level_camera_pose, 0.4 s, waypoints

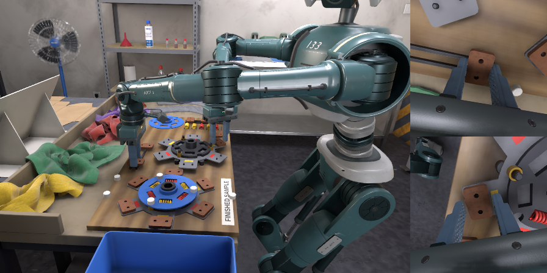R 57 405 898, 0 100 -1, -88 0 -47, 39. L -202 415 756, -1 100 0, -4 0 -100, 31. Base. Camera 455, 1 40 91, 100 -2 0
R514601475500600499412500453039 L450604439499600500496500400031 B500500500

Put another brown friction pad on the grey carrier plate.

R514599494500600500403500475021 L474599437499600500496500400020
